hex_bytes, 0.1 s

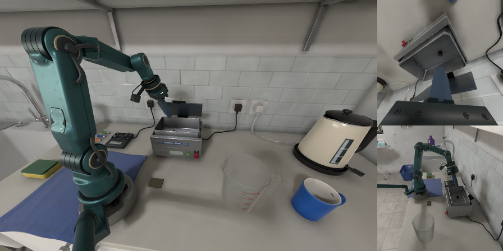R -88 251 504, 28 92 27, -70 0 71, 0. Camera 429, 0 52 85, 100 0 0

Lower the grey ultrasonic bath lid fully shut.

73383475F8337B4864FF8
